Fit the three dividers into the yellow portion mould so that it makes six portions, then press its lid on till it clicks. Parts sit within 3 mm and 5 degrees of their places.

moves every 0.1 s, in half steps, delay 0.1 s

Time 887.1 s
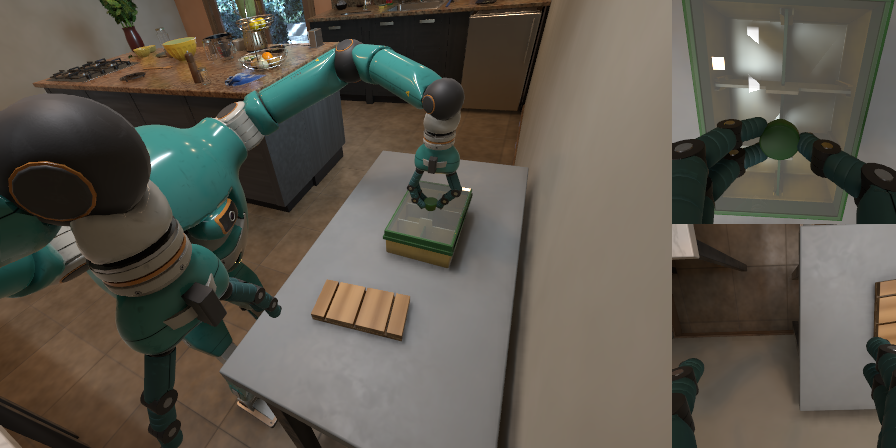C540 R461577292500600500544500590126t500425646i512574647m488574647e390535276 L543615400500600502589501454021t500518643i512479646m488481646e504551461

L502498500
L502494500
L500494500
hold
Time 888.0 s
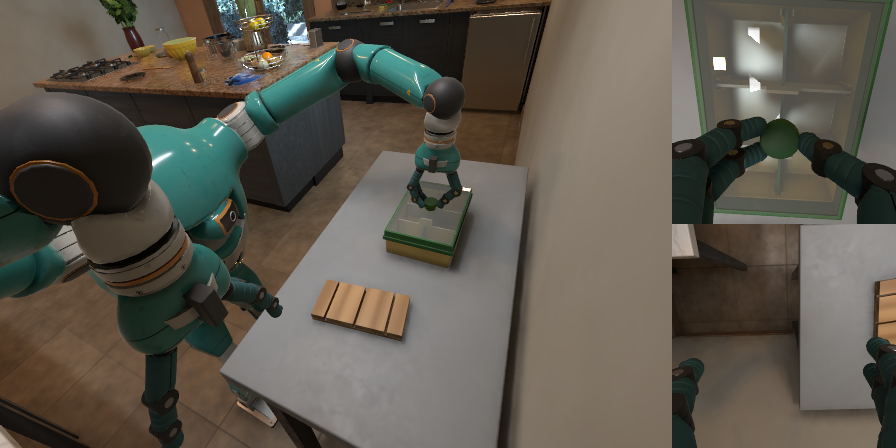C540 R462577292500600500544500590126t500425646i512574647m488574647e390534276 L543615400499600502589502454023t500519644i512478646m488479646e504551461

L502478500t500501500i500499500m500499500
L500450500t500502500i500498500m500498500
L500424500t500509501i500492500m500491500
L500412500t500509501i500493500m500492500
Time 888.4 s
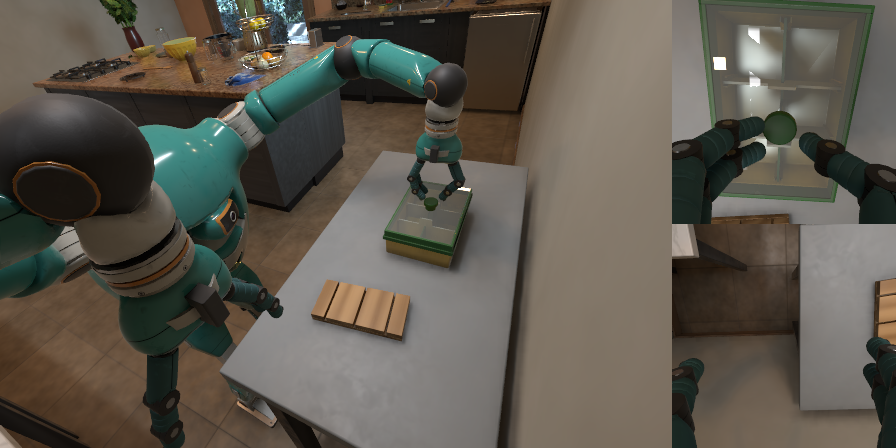C540 R462577292500600500544500590126t500425646i512574647m488574647e390534276 L543607400499600502589501454027t500521644i512476646m488477647e503549461

L498412498t500508501
L498422500t500505501e487466484
L500440500
L500462500
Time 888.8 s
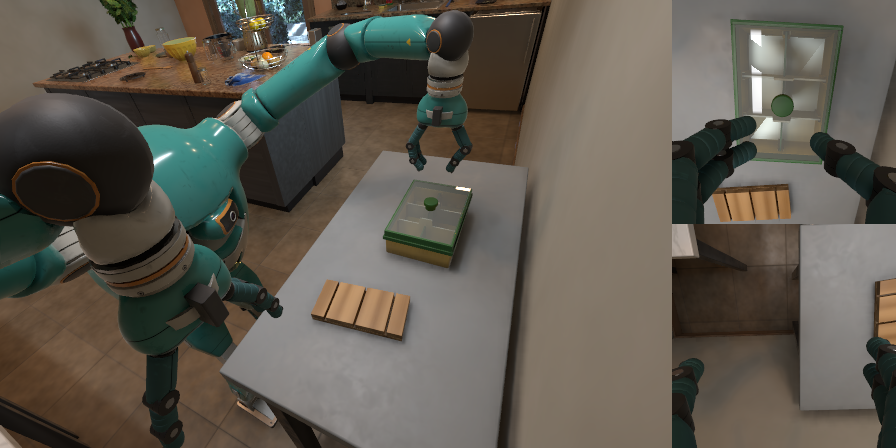C540 R462577292500600500544500590126t500425646i512574647m488574647e390534276 L543587400499600502589501454044t500531645i512470647m488470647e500541458

L500484500
hold
L500500500
hold
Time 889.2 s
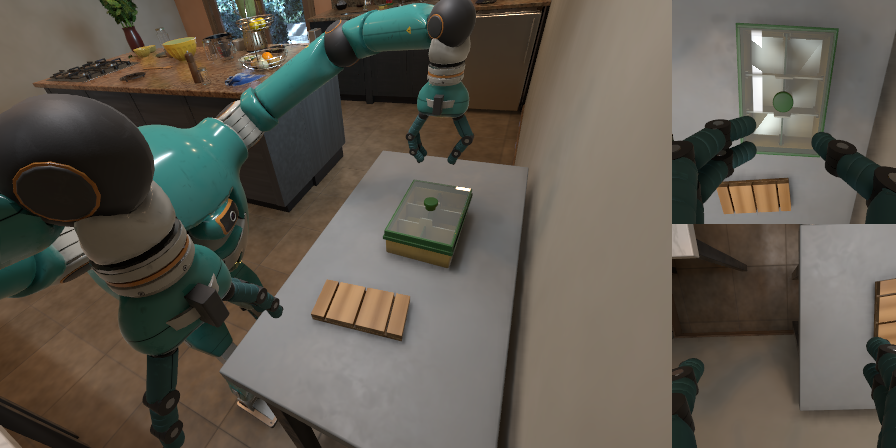C540 R462577292500600500544500590126t500425646i512574647m488574647e390534276 L543585400499600502589502454044t500531645i512470647m488470647e500540458

hold
hold
hold
hold
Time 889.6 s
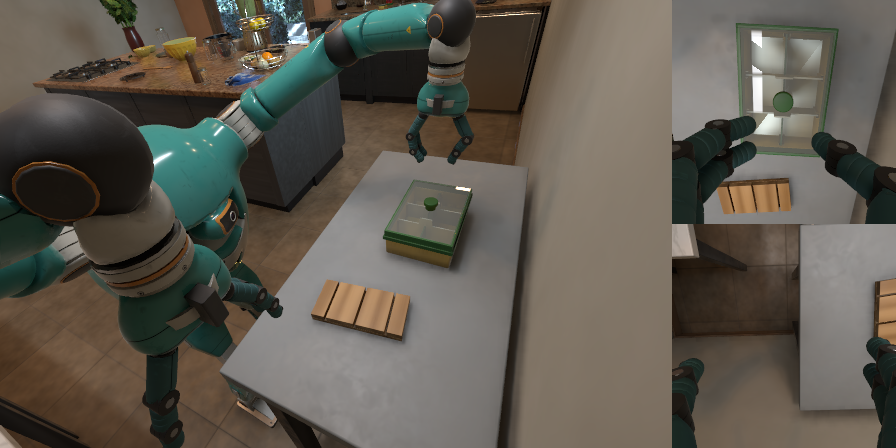C540 R462577292500600500544500590126t500425646i512574647m488574647e390534276 L543585400499600502589501454044t500531645i512470647m488470647e500540458

hold
hold
hold
hold
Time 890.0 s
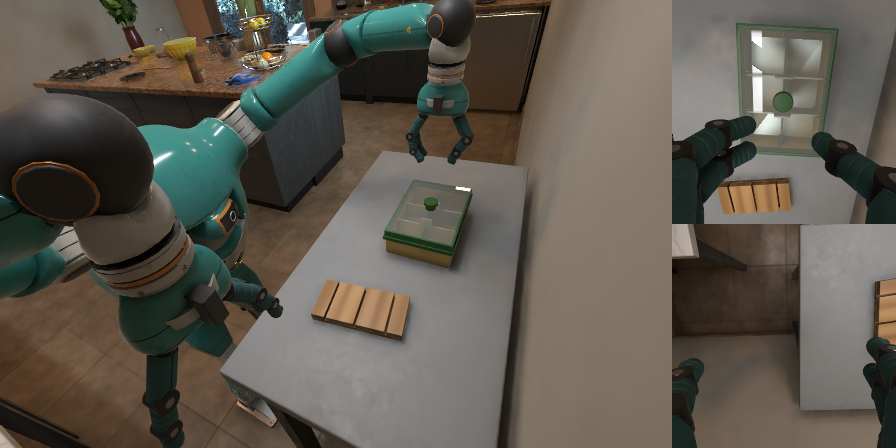C540 R462577292500600500544500590126t500425646i512574647m488574647e390534276 L543585400499600502589501454044t500531645i512470647m488470647e500540458

done
